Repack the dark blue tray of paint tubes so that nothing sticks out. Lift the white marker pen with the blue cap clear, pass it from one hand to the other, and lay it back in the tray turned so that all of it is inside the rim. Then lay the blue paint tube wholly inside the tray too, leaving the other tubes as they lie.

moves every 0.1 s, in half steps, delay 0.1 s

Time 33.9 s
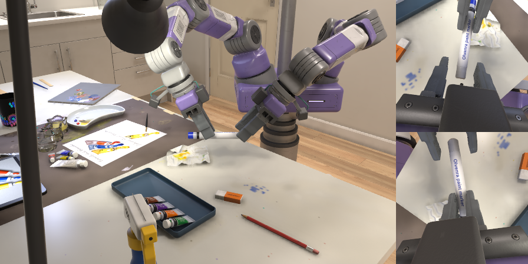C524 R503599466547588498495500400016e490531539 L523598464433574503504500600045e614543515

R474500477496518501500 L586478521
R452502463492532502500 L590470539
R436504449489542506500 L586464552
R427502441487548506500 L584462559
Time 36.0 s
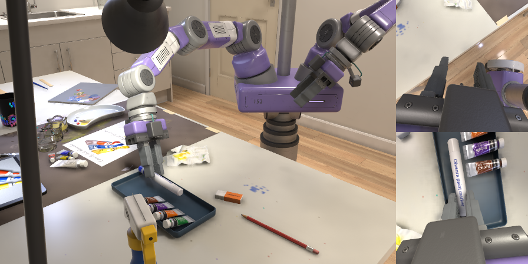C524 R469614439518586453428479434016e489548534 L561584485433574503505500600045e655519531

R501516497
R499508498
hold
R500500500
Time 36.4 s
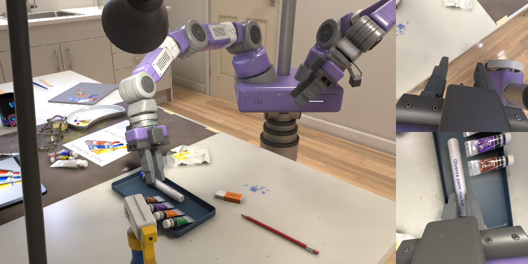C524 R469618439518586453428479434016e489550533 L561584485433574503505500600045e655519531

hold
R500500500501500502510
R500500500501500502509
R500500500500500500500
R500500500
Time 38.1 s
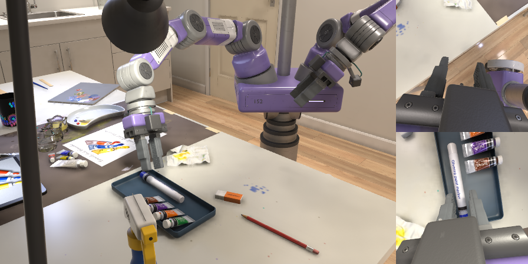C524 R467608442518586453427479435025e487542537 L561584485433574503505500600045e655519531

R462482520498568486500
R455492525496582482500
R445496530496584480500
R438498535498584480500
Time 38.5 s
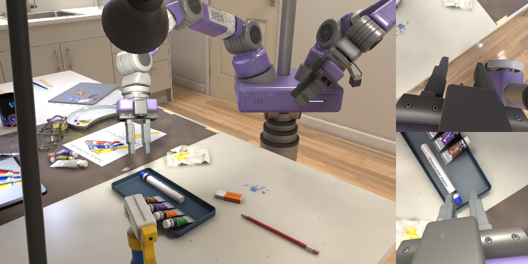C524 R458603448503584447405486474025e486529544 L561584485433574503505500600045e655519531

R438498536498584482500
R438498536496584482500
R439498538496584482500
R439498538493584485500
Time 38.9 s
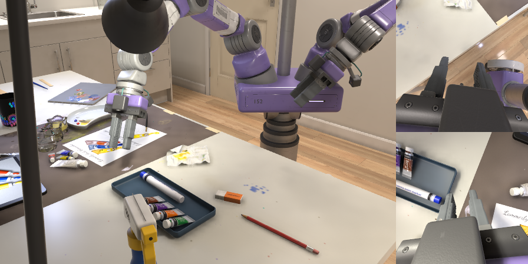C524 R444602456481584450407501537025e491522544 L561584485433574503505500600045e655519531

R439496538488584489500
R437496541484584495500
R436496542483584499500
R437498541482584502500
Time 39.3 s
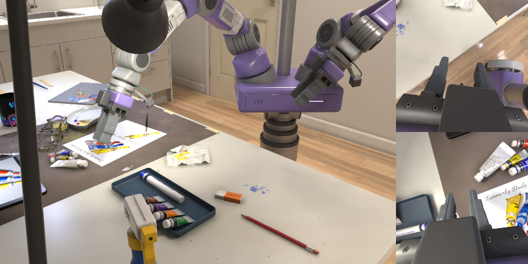C524 R430601465460583461448514584025e499521538 L561584485433574503505500600045e655519531

R437496541482584504500
R439494545482584504500
R442496544482584502500
R451498539482584502500
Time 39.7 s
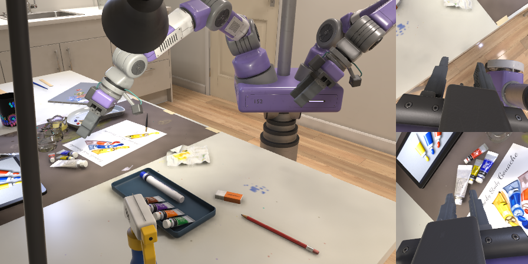C524 R416601474440578483508526596025e506530529 L561584485433574503505500600045e655519531

R462502533482578502500
R474520525488548502500
R478534517
R486524509
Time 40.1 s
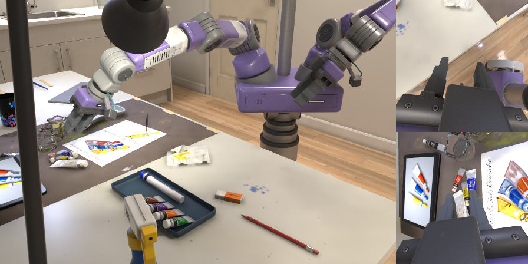C524 R408602481437577507554537576025e501546526 L561584485433574503505500600045e655519531

R496508501500500500500
hold
hold
R498524501502498499500
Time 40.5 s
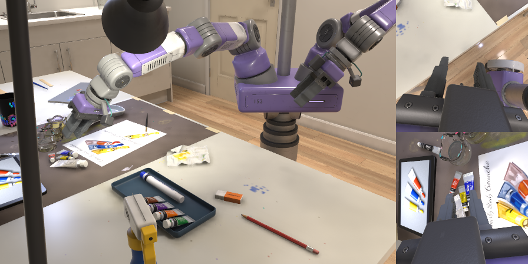C524 R406605482437577507555537575025e499548527 L561584485433574503505500600045e655519531

R496548501504498499500
R496552501506498498500
R494542502504498499500
R492530502
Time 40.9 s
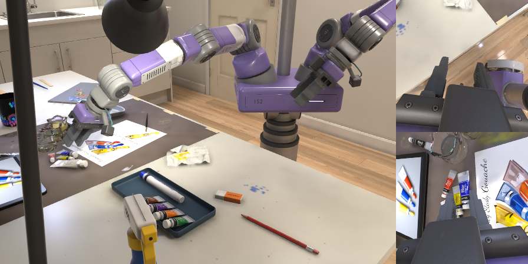C524 R406613483438578509554535577025e497554527 L561584485433574503505500600045e655519531

R489520504502498499500
R493510504510488497500
R500502506517478493500
R503498510518474492500
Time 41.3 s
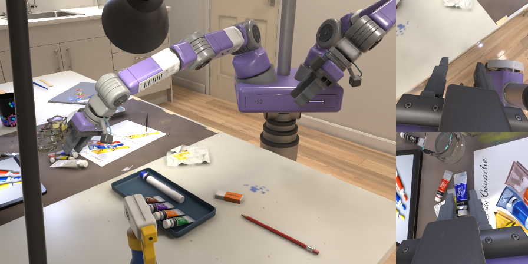C524 R404618483438578509551531580025e494558529 L561584485433574503505500600045e655519531

R501496510520474491500
R502498508520474491500
R501498508520474491500
R503496510520472491500
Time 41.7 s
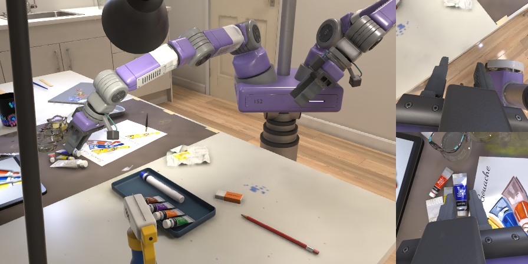C524 R404617485441581509535515592025e493555529 L561584485433574503505500600045e655519531

R503498510518474492500
R501504502511486494500
R499510498
R499514498
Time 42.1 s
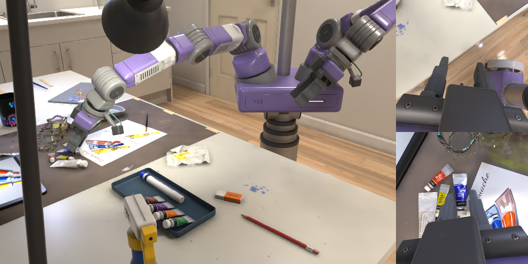C524 R405617487444583509519502598025e492554530 L562584485433574503505500600045e655519531

R499510498
R500506500
hold
hold
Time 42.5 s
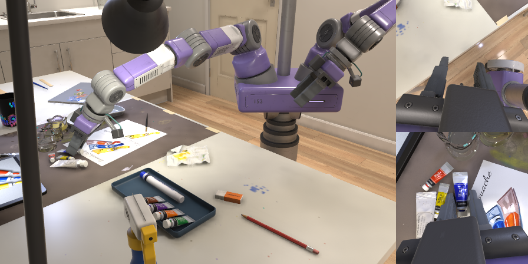C524 R404619486445583510519502598025e491557530 L561584485433574503505500600045e655519531

hold
R500500500500500500497
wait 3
R500500500500500500497
hold
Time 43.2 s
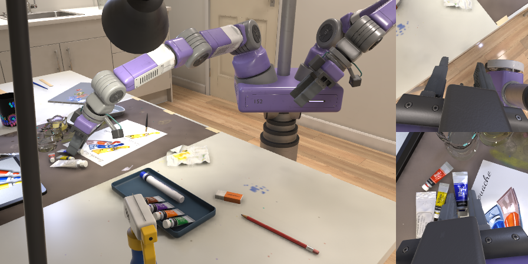C524 R405619486445583510519502598022e492556530 L561584485433574503505500600045e655519531

R500500500500500500497
hold
R500500500500500500497
hold
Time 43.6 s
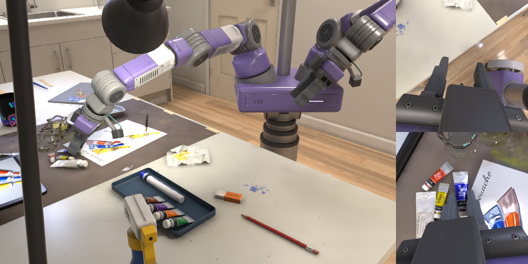C524 R405619486444583510519502598019e492556530 L561584485433574503505500600045e655519531

R500500500500500500497
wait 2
R504476499
R510452497
R520438490
R526440483500496500500
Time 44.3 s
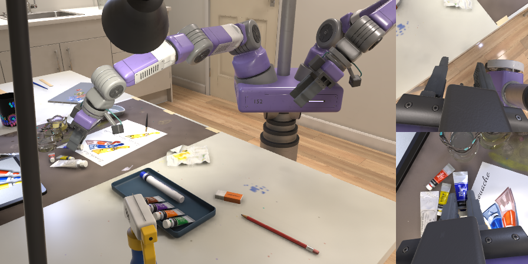C524 R406614486444583509519502598018e493552530 L561584485433574503505500600045e655519531

R528456474503476501500
R530478468504454501500
R534490462507440502500
R539496456507434502500
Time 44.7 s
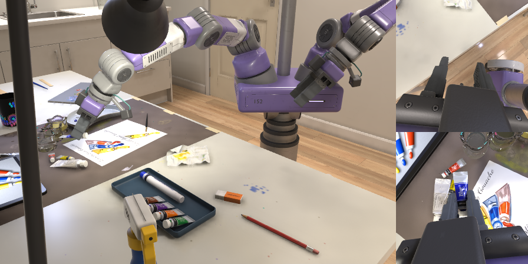C524 R412605481443582500501500600018e500540528 L561584485433574503505500600045e655519531

R546498452507432502500
R549498449507432502500
R551498448507434502500
R551500450507434502500
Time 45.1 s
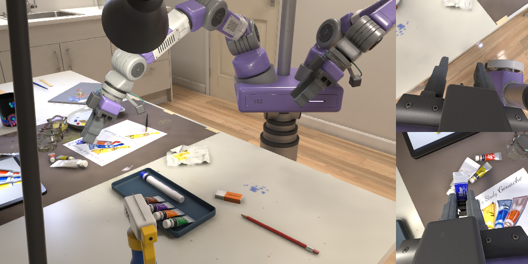C524 R421604470448582476452494587018e503528532 L561584485433574503505500600045e655519531

R553500449505432503500
R551498450504432505500
R551498450502432506500
R554498451502432506500
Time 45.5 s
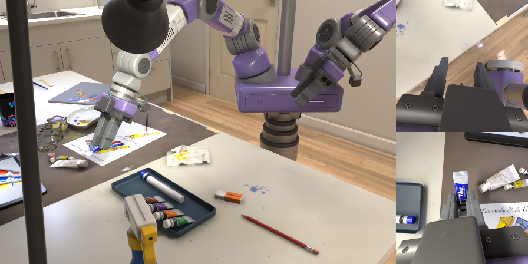C524 R433604459463582456415489552018e496524538 L561584485433574503505500600045e655519531

R554498453502432508497
R556496453501432508500
R553498456500432506500
R550500459500434506500
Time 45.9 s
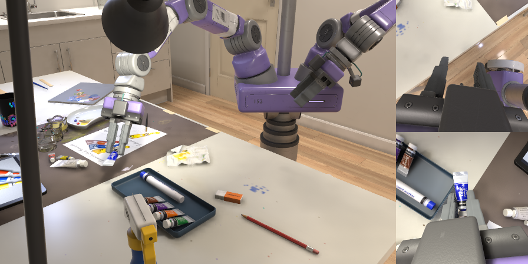C524 R445603448485581444401483503018e488528542 L561584485433574503505500600045e655519531

R542506466499444504500
R535514472501458504500
R522530478501476502500
R514538483
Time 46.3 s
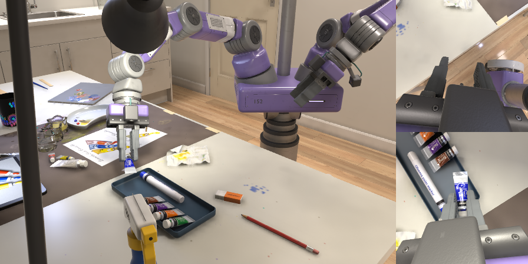C524 R454605441506581442410480462018e485540539 L561584485433574503505500600045e655519531

R506526492
R501508497
R500500500
hold
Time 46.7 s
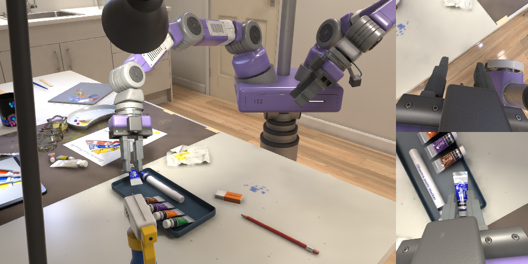C524 R456610438508581442411480459018e485545537 L561584485433574503505500600045e655519531

R499502498
R501514496
R502526493
R502528493499500503500
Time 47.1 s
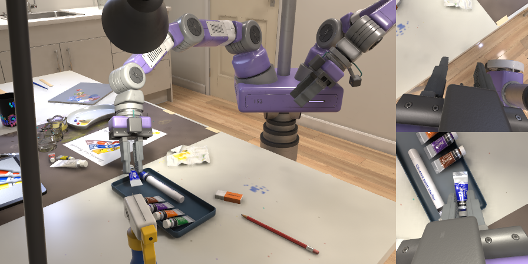C524 R456611438508581442411480459018e486547536 L561584485433574503505500600045e655519531

R500522494
R499518496
R499516498
R499508498
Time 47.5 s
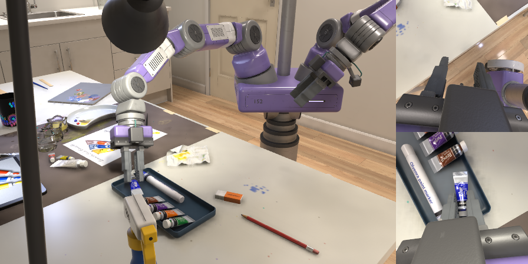C524 R456617437507581442411479459018e486551535 L561584485433574503505500600045e655519531

hold
hold
hold
R500500500500500500508
hold
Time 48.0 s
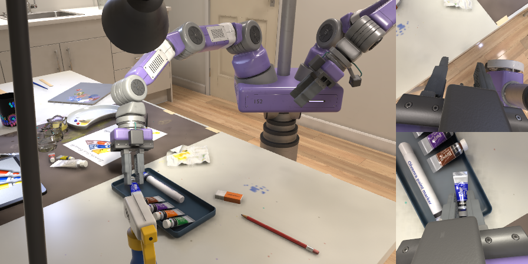C524 R456618436507581442411479459018e487552535 L561584485433574503505500600045e655519531

hold
hold
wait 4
R501488502
R500468506
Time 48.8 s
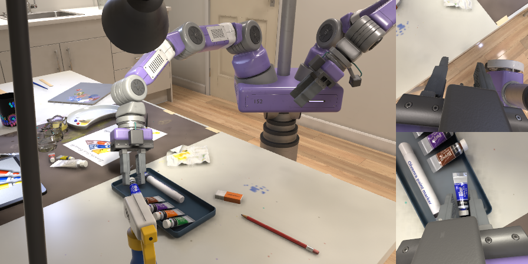C524 R456618436507581442411478459026e487552535 L561584485433574503505500600045e655519531

R502448514
R507438523
R516436537
R527440552
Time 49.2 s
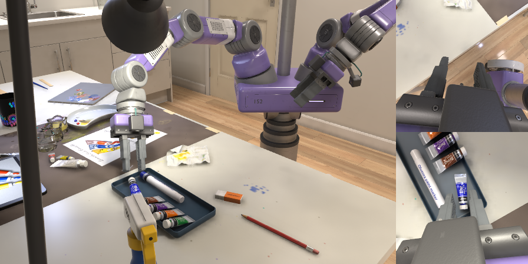C524 R457608439507581442411478459026e485541539 L561584485433574503505500600045e655519531

R536444560
R539448563
R535458558
R527470546
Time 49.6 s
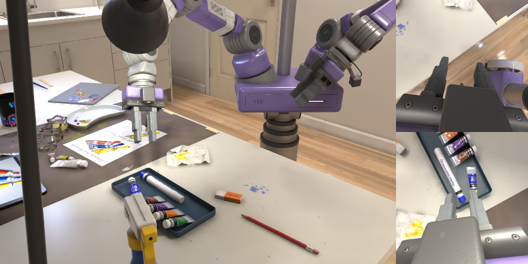C524 R464595452506581441411478460026e485519551 L561584485433574503505500600045e655519531

R517484528
R507494510
hold
hold
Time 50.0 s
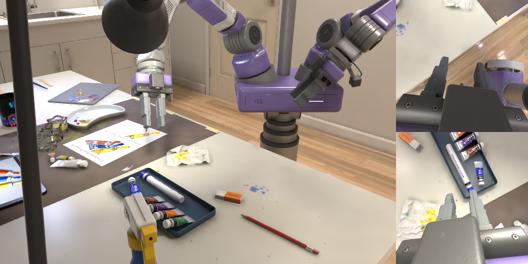C524 R468590459507581442411478460026e487512557 L561584485433574503505500600045e655519531

hold
hold
hold
hold
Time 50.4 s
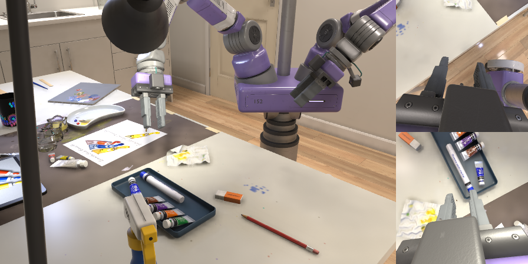C524 R468590458507581442411478459026e487512557 L561584485433574503505500600045e655519531

hold
hold
hold
hold
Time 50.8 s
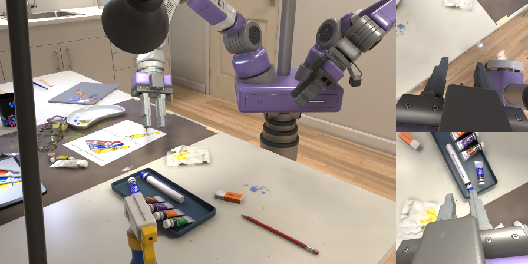C524 R468590458507581442411478459026e487512557 L561584485433574503505500600045e655519531

done
